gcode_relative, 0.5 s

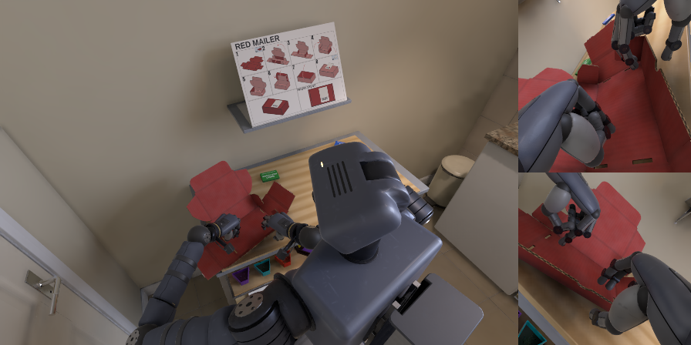R 403 -40 62, 39 3 -92, 91 9 39, 38, tips 15 21 124, 24 73 126, 6 73 125, -10 40 66, -22 39 60. L 486 62 53, 9 -24 -97, -34 91 -26, 0, tips 21 -44 80, 19 -37 120, 6 -44 74, -10 -40 66, -22 -39 59. Base. Camera -89 298 940, 62 -39 -69, -59 -81 -7

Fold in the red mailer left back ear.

T1 G91 G1 X12.8 Y1.7 Z-18.1 A0.3 B0.2 C0.0 S37.3
T2 G91 G1 X1.1 Y88.9 Z45.9 A-8.9 B-9.9 C5.7 S0.0
T2 M100 (index) -1.1 -7.4 3.0
